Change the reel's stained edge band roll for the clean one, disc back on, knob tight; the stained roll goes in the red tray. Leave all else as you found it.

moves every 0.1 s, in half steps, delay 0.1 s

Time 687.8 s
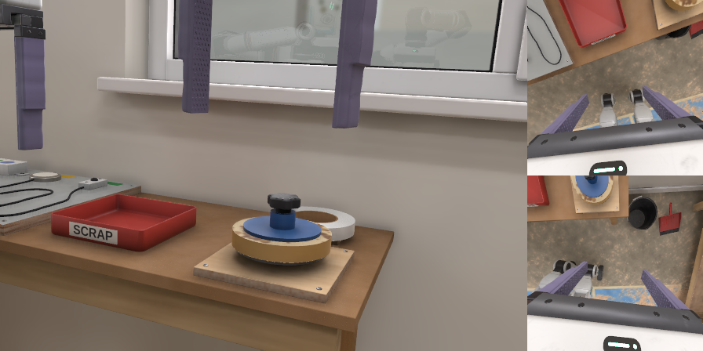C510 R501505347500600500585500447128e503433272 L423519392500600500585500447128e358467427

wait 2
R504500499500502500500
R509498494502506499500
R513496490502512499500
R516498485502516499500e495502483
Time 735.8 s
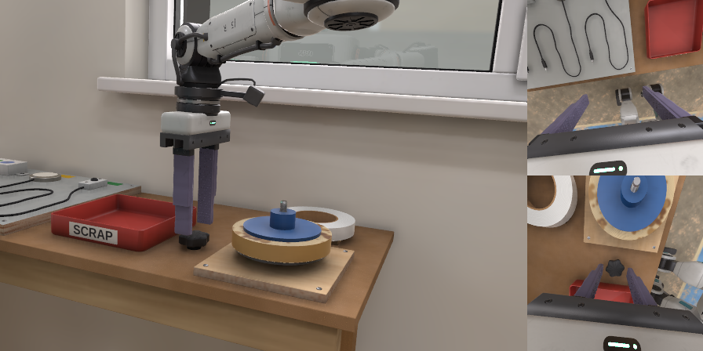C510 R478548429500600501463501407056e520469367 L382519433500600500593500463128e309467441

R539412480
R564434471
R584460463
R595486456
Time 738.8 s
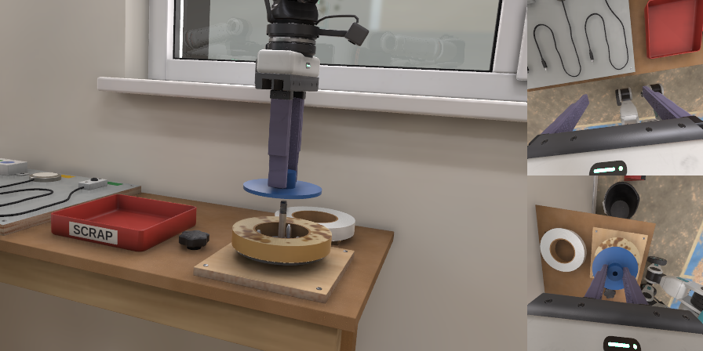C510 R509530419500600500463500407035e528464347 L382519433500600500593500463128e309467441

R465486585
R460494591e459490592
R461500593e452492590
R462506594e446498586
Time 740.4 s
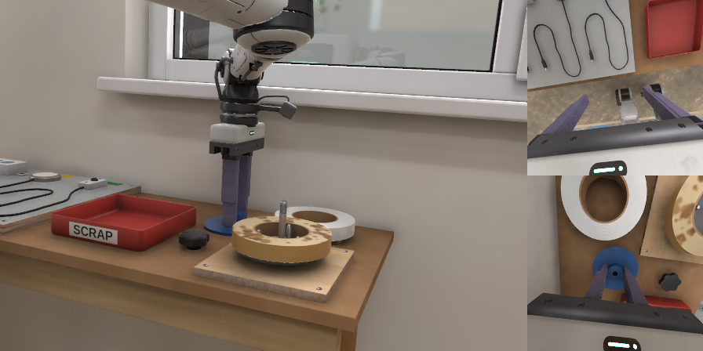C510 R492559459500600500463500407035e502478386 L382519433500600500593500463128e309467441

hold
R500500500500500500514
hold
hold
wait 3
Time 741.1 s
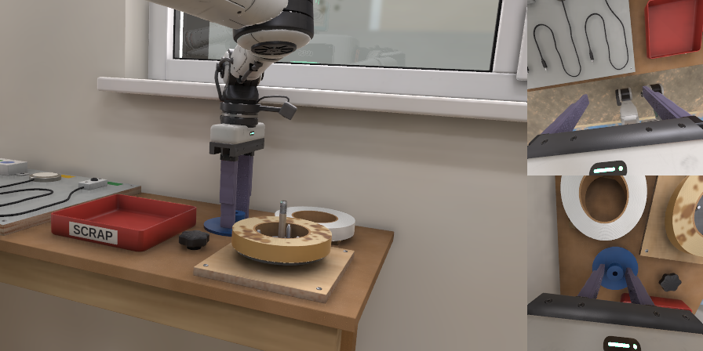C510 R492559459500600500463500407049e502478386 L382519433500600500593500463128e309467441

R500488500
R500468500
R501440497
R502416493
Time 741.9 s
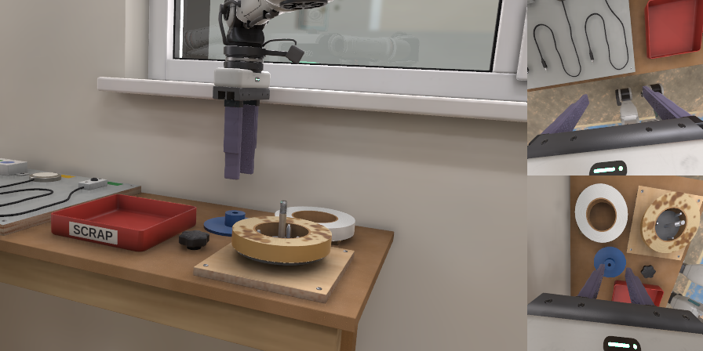C510 R494533450501600501463501407049e512465376 L382519433500600500593500463128e309467441

R522476399
R525492394e555490410
R527500393
R525502394
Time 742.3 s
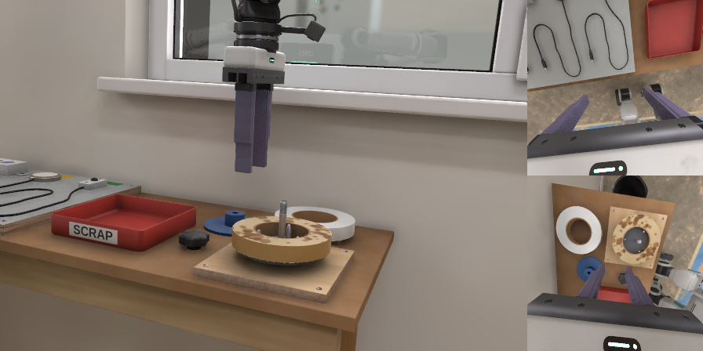C510 R500530428501600501463502407049e525462356 L382519433500600500593500463128e309467441

R525506394
R524512398
R519518417
R513524445
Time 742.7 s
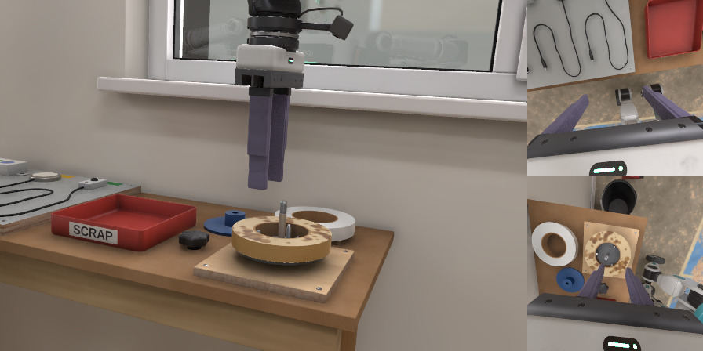C510 R505532406500600502463502407049e531465335 L382519433500600500593500463128e309467441

R507520469
R502512488
R499504498
hold
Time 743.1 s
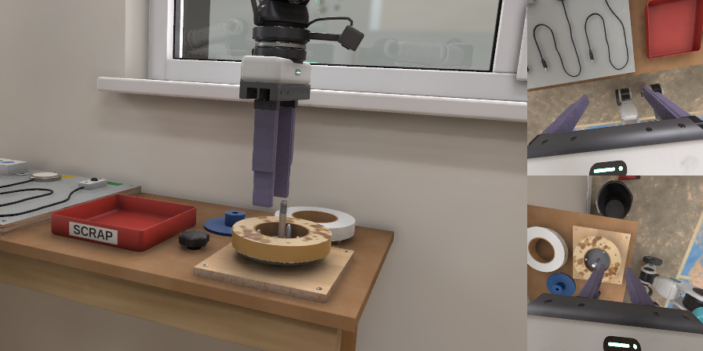C510 R505535403500600501463501407049e531466332 L382519433500600500593500463128e309467441

hold
R498514501498502501500
R496530501500504500500
R497546503500506500500
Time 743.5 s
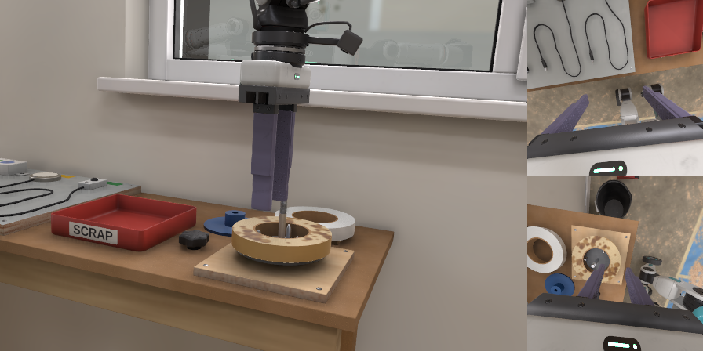C510 R505538403500600500462500408049e531467332 L382519433500600500593500463128e309467441

R500556500500508500500
R500552500
R500544500e499506503
R500532500
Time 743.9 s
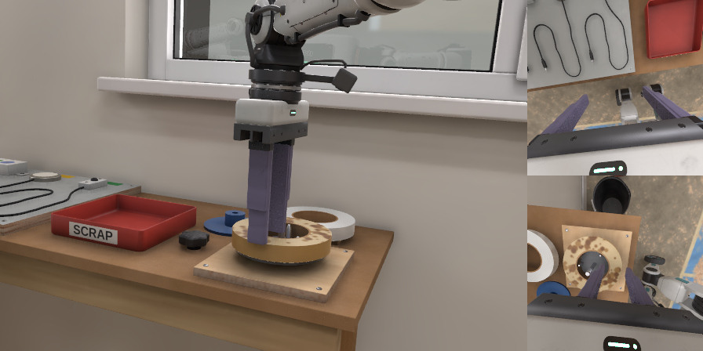C510 R505549403500600500459500409049e531470333 L382519433500600500593500463128e309467441

R500522500
R500514500
hold
hold
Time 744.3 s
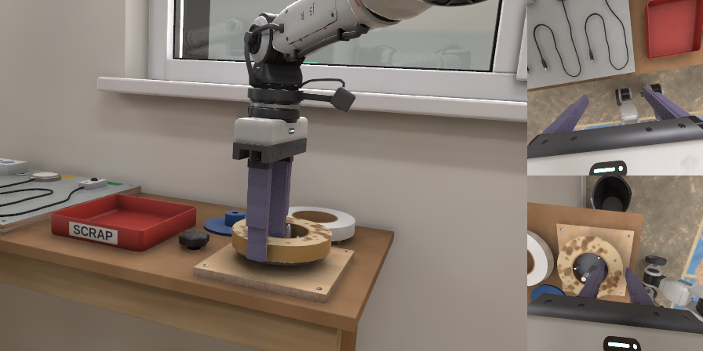C510 R505552403500600500459500409049e531471334 L382519433500600500593500463128e309467441

hold
R500500500500500500460
R500500500500500500460
R500500500500500500460
R499500498500500500460
R500500500500500500490
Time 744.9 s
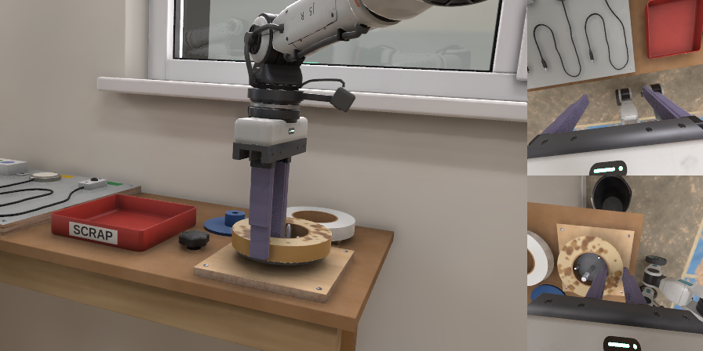C510 R505552403500600500459500409033e531471334 L382519433500600500593500463128e309467441

R500500500500500500490
R500490500500500500490
R500472500
R501450502
R500432500
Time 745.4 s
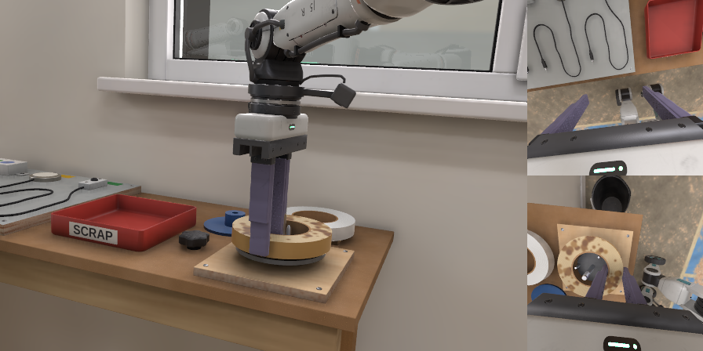C510 R505549403500600500459500409033e531469333 L382519433500600500593500463128e309467441

R495426504500502500500
R488430507500506500500
R467442519502512499500
R437458536502518499500e490474556
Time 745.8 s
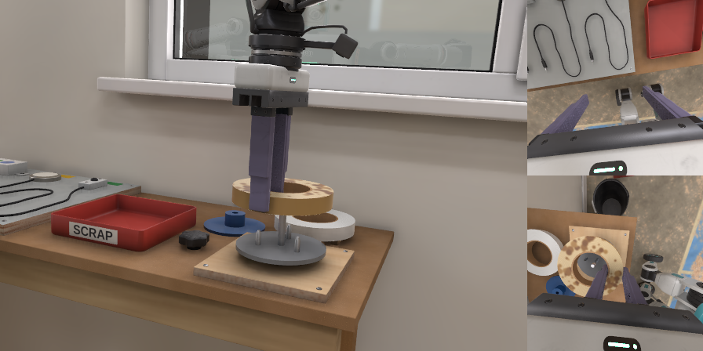C510 R503533404500600500455500410033e531465336 L382519433500600500593500463128e309467441

R416474548500522500500e482474580
R407486554500524500500e475480589
R405494553502524499500e469488590
R403498553503524501500e462490588
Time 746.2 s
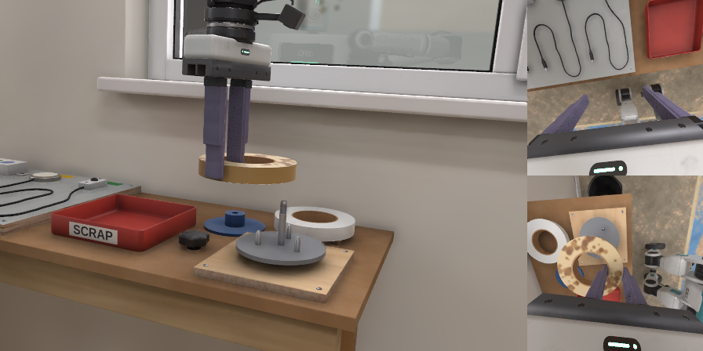C510 R482529416500600499439499421033e525461355 L382519433500600500593500463128e309467441

R403498553503524501500e453486587
R405498553502524499500
R405498553502522499500
R405500553503522501500
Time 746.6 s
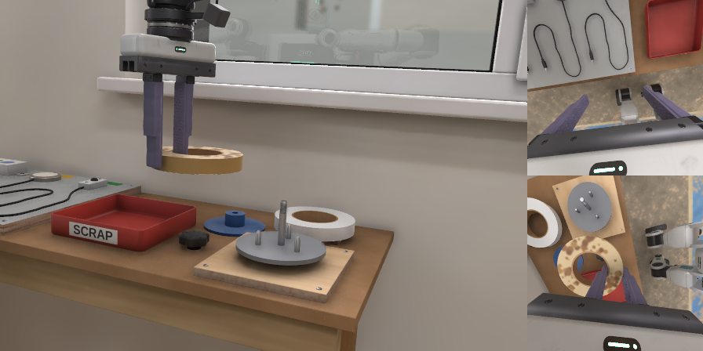C510 R460529427500600499426499433033e513459375 L382519433500600500593500463128e309467441

R406508552503524501500
R408518551502524499500
R419536545502522499500
R439558535502522499500
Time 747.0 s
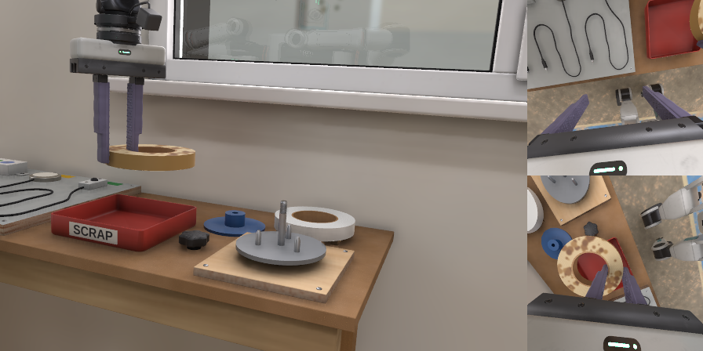C510 R442532437500600499416499446033e497461390 L382519433500600500593500463128e309467441

R465564520503518501500
R488552509504510500500
R499532503
R502512499
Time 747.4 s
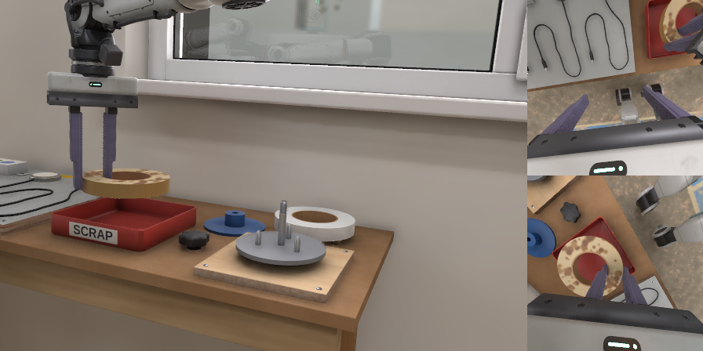C510 R435545441499600500410500455033e492467393 L382519433500600500593500463128e309467441

R502502499499500498500
R502498499
hold
R500506500
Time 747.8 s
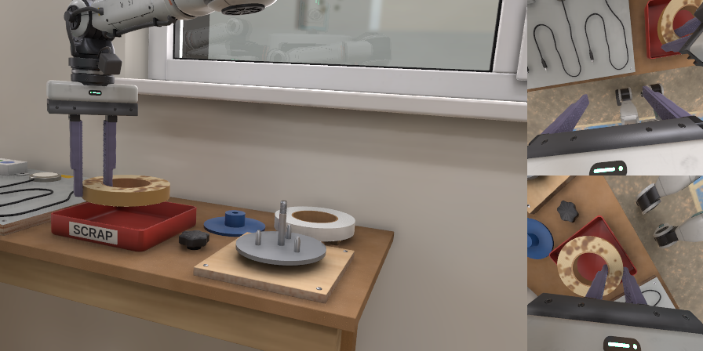C510 R435545441500600500410500456033e492467393 L382519433500600500593500463128e309467441

R501520502
R499536503
R498544501
R499542498
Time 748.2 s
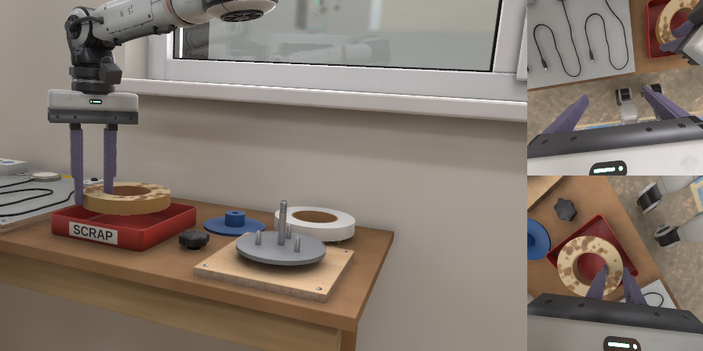C510 R435551441500600499410500455033e491471394 L382519433500600500593500463128e309467441

R502532499e498510501
R500522500e498502501
R500516500
R501510502
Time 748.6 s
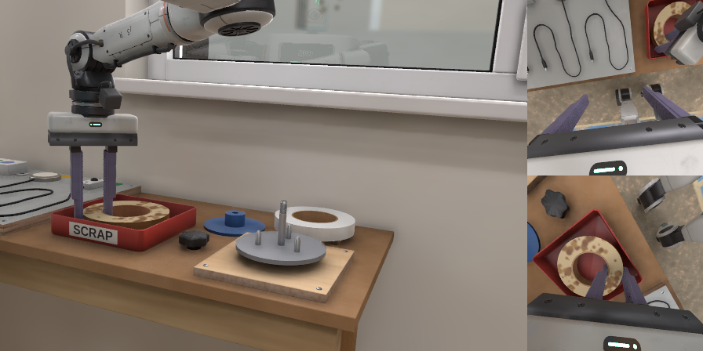C510 R435559441500600500411500455033e491473394 L382519433500600500593500463128e309468441

hold
hold
R500500500500500500511
hold
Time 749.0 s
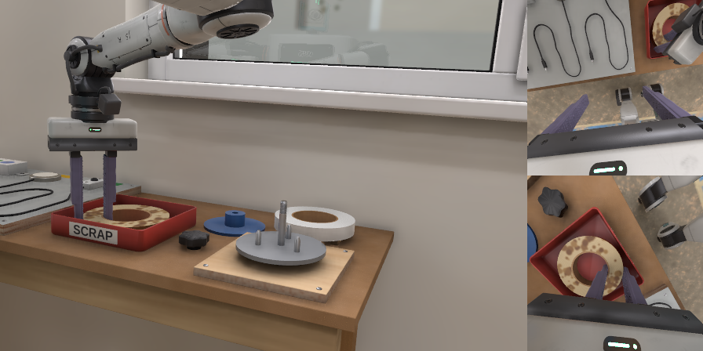C510 R435559441500600500411500455033e491473394 L382519433500600500593500463128e309468441

hold
hold
R499498498
R499482498
R502462499
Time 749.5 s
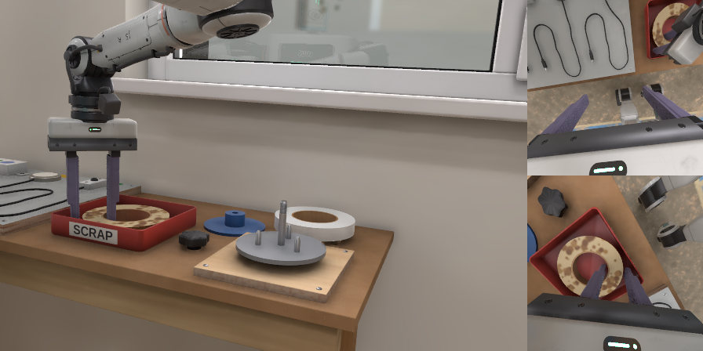C510 R435559441500600500411500455044e491472394 L382519433500600500593500463128e309468441

R509444501500496500500
R522432502500490500500
R552440501500484500500
R582456502500480500500
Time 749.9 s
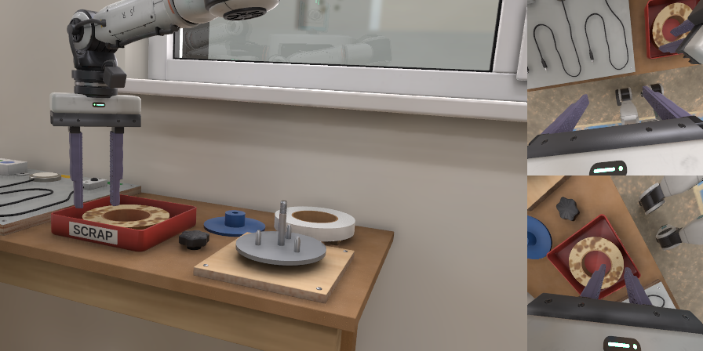C510 R441545441500600501414500449044e496466391 L382519433500600500593500463128e309468441

R600474504498480501500
R605488504498480501500
R607498505500480500500
R608500502499478498500
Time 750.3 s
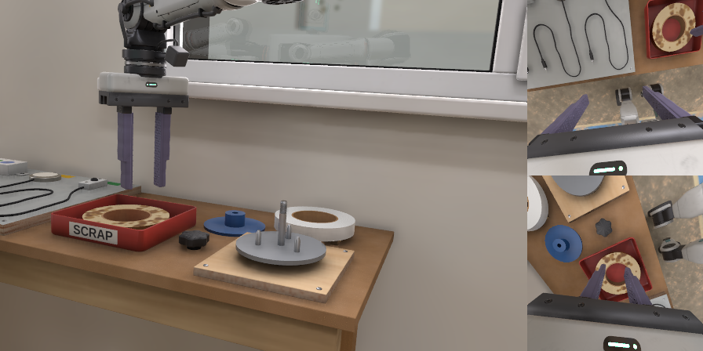C510 R461541442499600500422500438044e508465381 L382519433500600500593500463128e309468441

R608500502499478498500
R607502505500480500500
R607502505500480500500
R607500503499480498500
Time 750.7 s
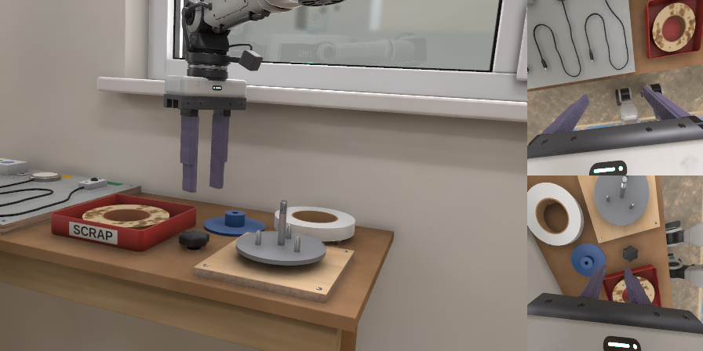C510 R485541443499600500433499426044e515467373 L382519433500600500593500463128e309468441

R607500503499478498500e515498479
R605504504502478499500
R603514505502480499500
R592522505499482498500
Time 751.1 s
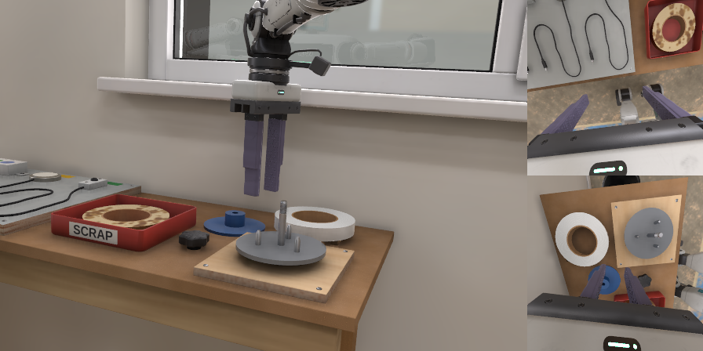C510 R508542444499600500445500416044e518468369 L382519433500600500593500463128e309467441

R562528504499486498500
R531530503501490497500
R513520501501494497500
hold
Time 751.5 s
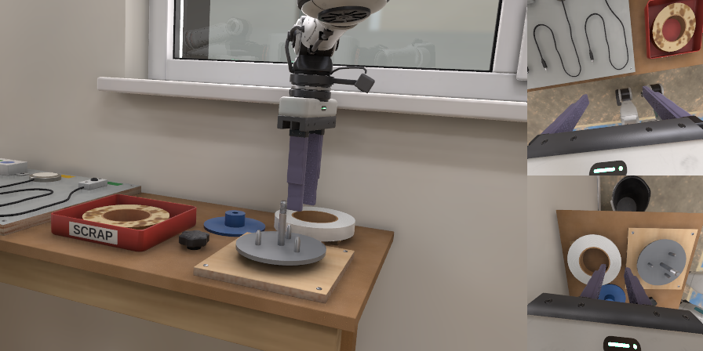C510 R520548444500600500453500411044e518471370 L382519433500600500593500463128e309467441

hold
hold
R500514500500500500506
R499528498
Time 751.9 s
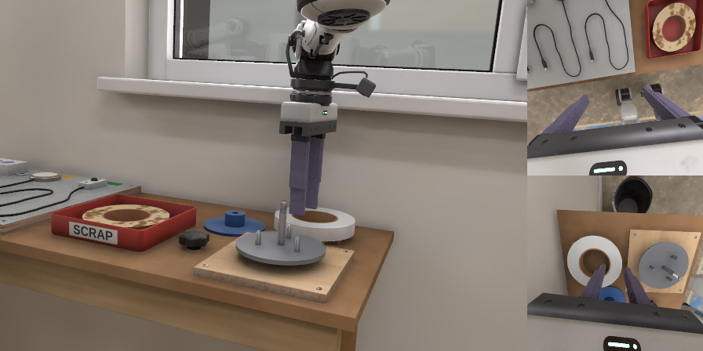C510 R520548445500600500454500411044e518471370 L382519433500600500593500463128e309467441

R499534498
R500534500
R500528500
R500520500
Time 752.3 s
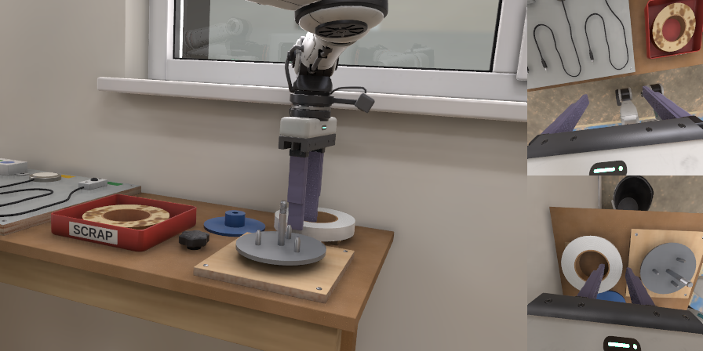C510 R520556444500600500454500411050e517475371 L382519433500600500593500463128e309467441

R500510500
hold
hold
R498500501500500500460
R500500500500500500460
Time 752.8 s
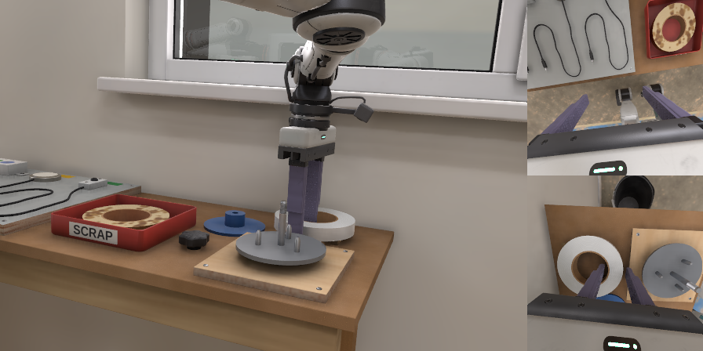C510 R520558444500600500454500411050e517475371 L382519433500600500593500463128e309467441

R500500500500500500460
hold
R500500500500500500466
hold
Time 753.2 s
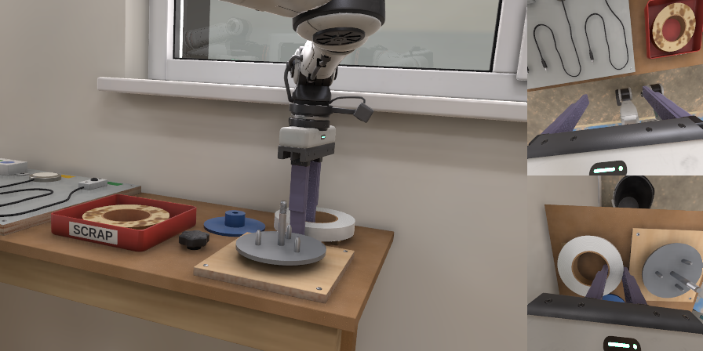C510 R520558444500600500454500411033e517475371 L382519433500600500593500463128e309467441

R500496500
R500478500
R500454500
R498424501
R498404494502498499500
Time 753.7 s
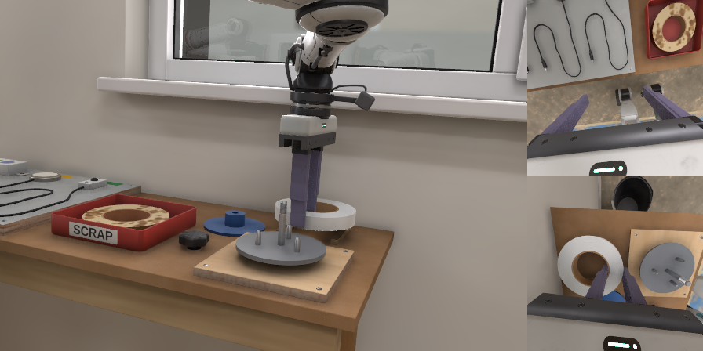C510 R520549444500600499454499411033e518471370 L382519433500600500593500463128e309467441

R492400475502496499500
R483414451500496500500
R473440427500494500500e533466431
R466464408501494502500
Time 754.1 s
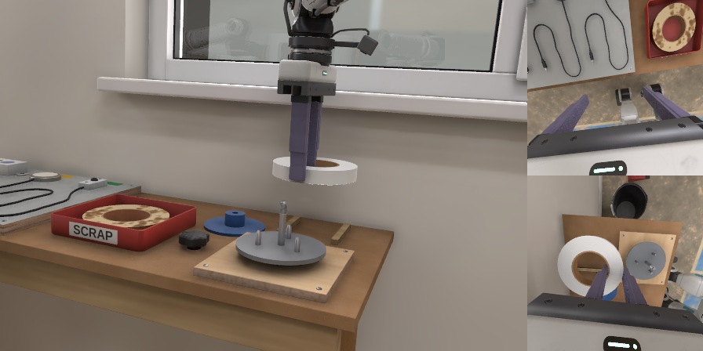C510 R516530432501600501458501409033e524463359 L382519433500600500593500463128e309468441

R464486398499494503500
R464498398498494501500
R464508402498494501500
R467514410
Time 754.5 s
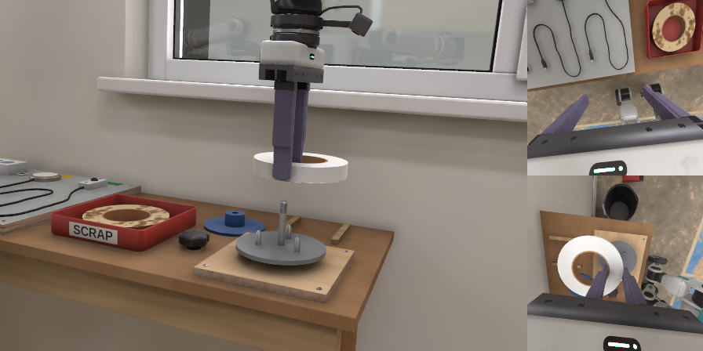C510 R509529412501600500462501408033e530463340 L382519433500600500593500463128e309468441

R476524434499496503500
R485526463
R492518486
hold
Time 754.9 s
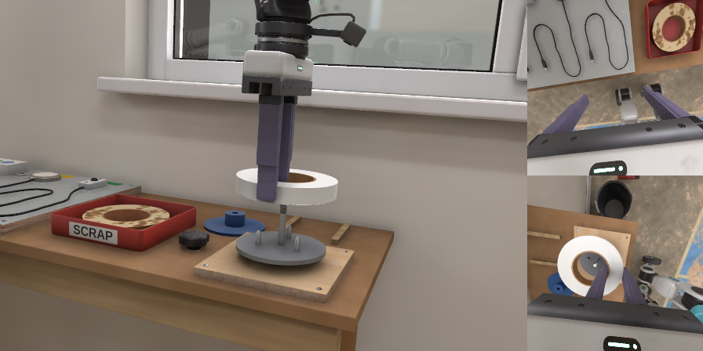C510 R505534403499600499463499407033e531466332 L382519433500600500593500463128e309468441

hold
R500498500502500499500
hold
R500502500
R501520502
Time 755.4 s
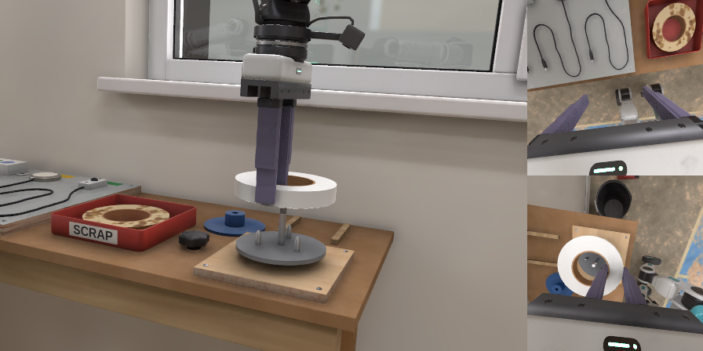C510 R505534403499600500463500407033e531466332 L382519433500600500593500463128e309468441

R501540502
R500550500e500510504
R500550500e500508504
R500536500e500504500
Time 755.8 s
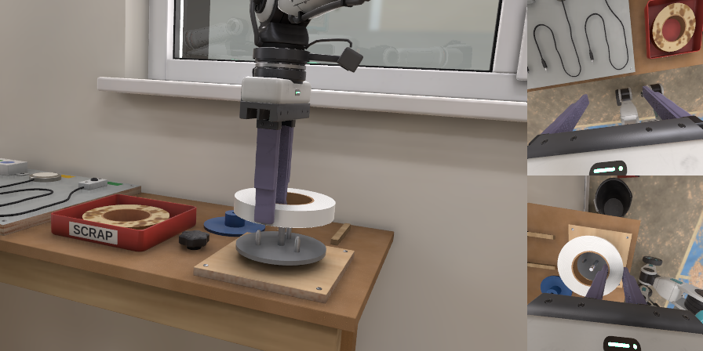C510 R506545403499600499463499407033e531468333 L382519433500600500593500463128e309467441

R500524500e500504500
R500518500e500506500
R500518500
R500516500
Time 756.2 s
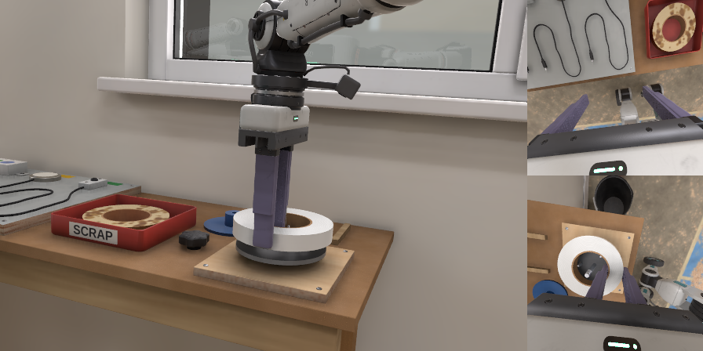C510 R506550403499600500463500407033e531469333 L382519433500600500593500463128e309467441

R500514500
R500508500
hold
hold
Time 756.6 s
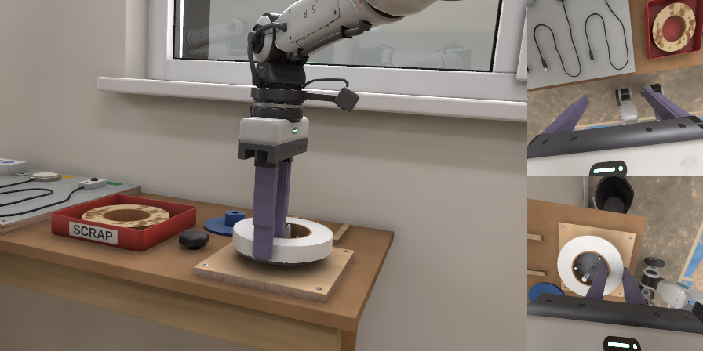C510 R506552403500600500463500407033e531470334 L382519433500600500593500463128e309467441

R500502500500500500516
hold
hold
hold
R500500500
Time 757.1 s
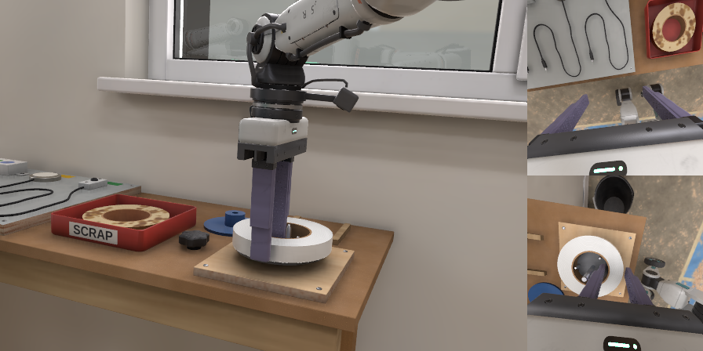C510 R506552403500600500463500407049e531470334 L382519433500600500593500463128e309467441

hold
R500490500
R500474500
R500456500
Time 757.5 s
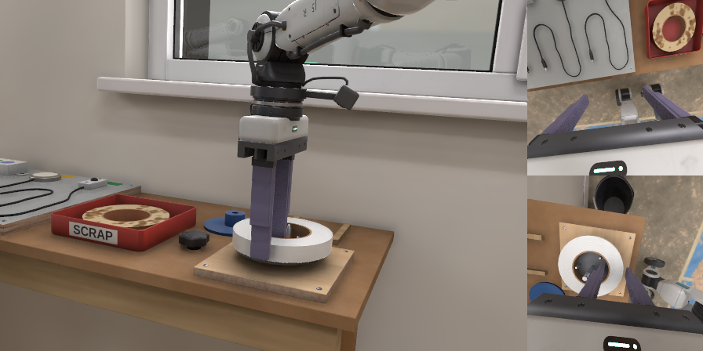C510 R506550403500600500463500407049e531469333 L382519433500600500593500463128e309467441

R500442500
R500438504
R496440512
R492450533
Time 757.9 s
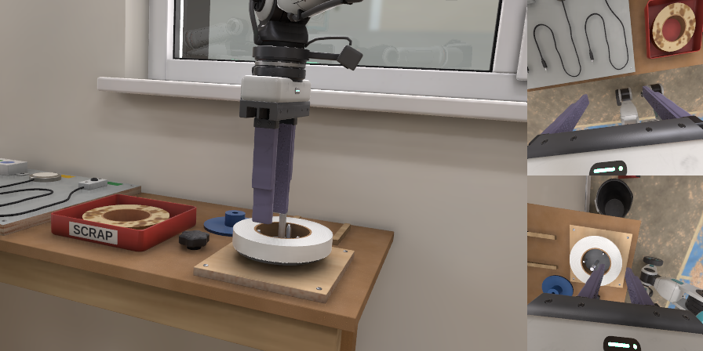C510 R505535405500600500463500407049e531466333 L382519433500600500593500463128e309467441

R484462562
R479476583
R477488595e474482592
R476496598
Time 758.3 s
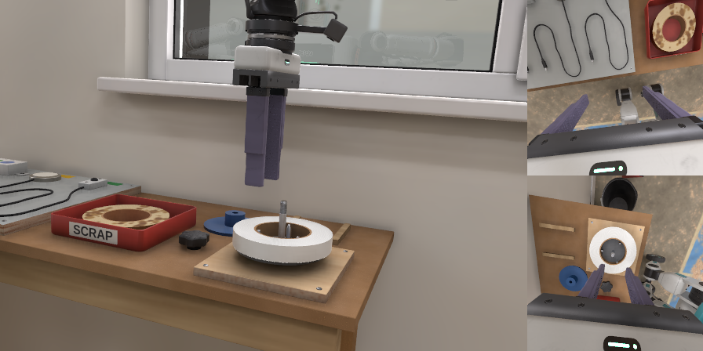C510 R501531421500600499463499407049e527462350 L382519433500600500593500463128e309467441

R476498598
R476504598
R477506599
R477518595
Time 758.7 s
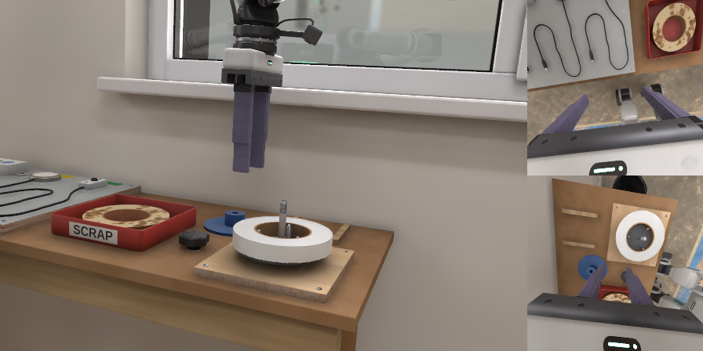C510 R496531442499600499463499407049e517462371 L382519433500600500593500463128e309467441

R479534590
R484552575
R490570551
R496570527
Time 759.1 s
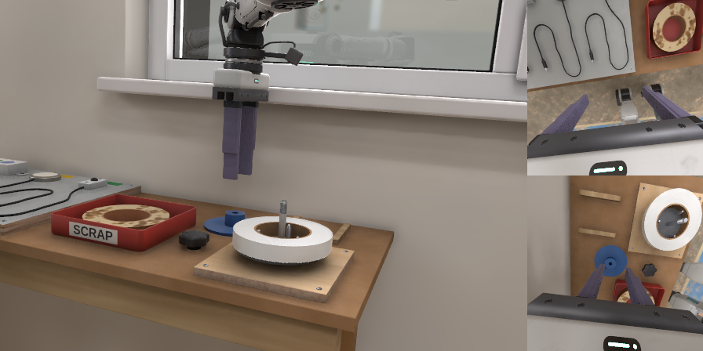C510 R491542458499600499463499407049e504468385 L382519433500600500593500463128e309467441

R502554510
R503532501
hold
hold
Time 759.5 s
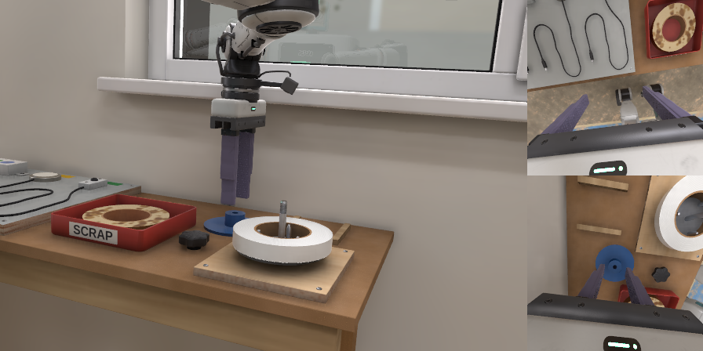C510 R491549459500600500463500407049e503472386 L382519433500600500593500463128e309467441

R500500500
hold
R500508500500500500505
R500522500
R501532502
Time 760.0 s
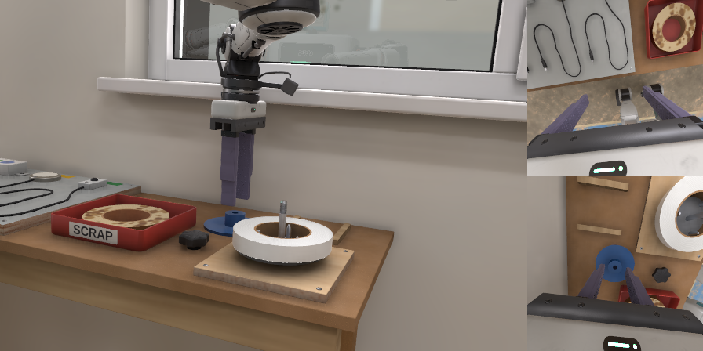C510 R492551459500600500463500407049e503473386 L382519433500600500593500463128e309467441

R501534502
R502532499
R500526500
R500518500
